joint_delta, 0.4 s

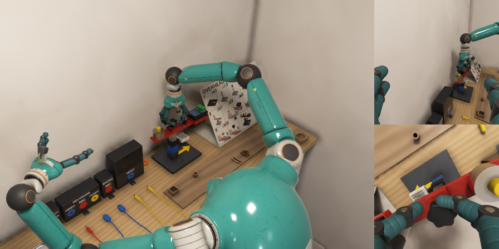R joints 130 50 -122 74 -47 76 150, 547 -195 226, -1 0 -100, 47 88 -1, 32, tips 0 -27 144, 12 7 139, -12 37 147. L joints 56 49 39 93 103 -97 62, 465 343 469, 50 -87 -7, -87 -49 -11, 126, tips 0 75 145, 12 -74 147, -12 -74 147. Torso joints 476. Base. Camera -446 738 1297, 55 -56 -62, -70 -71 2

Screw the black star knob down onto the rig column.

R498499501495497497496523t500492502i500532507m500498500 L500500501501501500501500 B500500500
